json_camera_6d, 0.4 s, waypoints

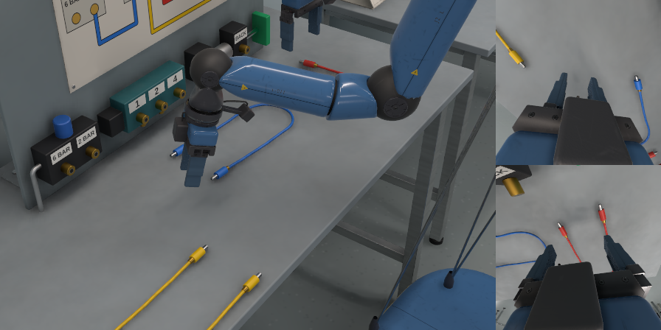R 125 -303 1744, 1 79 61, 65 -48 59, 94. L -109 14 1409, -21 81 56, -21 -59 78, 42. Base. Camera 955, -1 -79 -61
{"right": {"position": [0.125, -0.303, 1.744], "rotation": [-0.762, -0.390, 0.518, 0.648, -0.476, 0.595], "gripper": 0.094}, "left": {"position": [-0.109, 0.014, 1.409], "rotation": [-0.955, -0.043, -0.293, -0.212, -0.591, 0.778], "gripper": 0.042}, "base": [0.000, 0.000, 0.000]}

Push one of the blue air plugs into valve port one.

{"right": {"position": [0.125, -0.303, 1.744], "rotation": [-0.762, -0.389, 0.518, 0.648, -0.475, 0.595], "gripper": 0.094}, "left": {"position": [-0.118, -0.038, 1.486], "rotation": [-0.834, 0.053, -0.549, -0.489, -0.532, 0.692], "gripper": 0.042}, "base": [0.000, 0.000, 0.000]}
